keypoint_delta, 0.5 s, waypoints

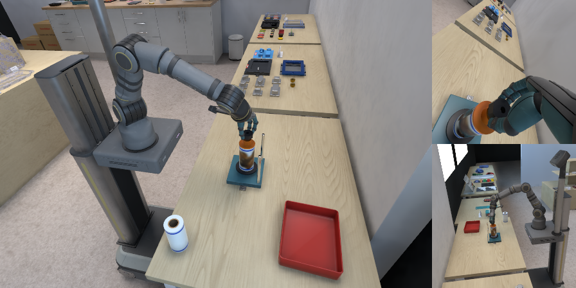R 77 518 693, 0 100 -1, 64 1 77, 31, tips 13 17 104, 19 61 105, 4 62 105. Base. Camera 708, -4 63 78, 100 6 0

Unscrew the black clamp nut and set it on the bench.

R499500497549500508455500496t502531489i498479493m500489497 B500500500
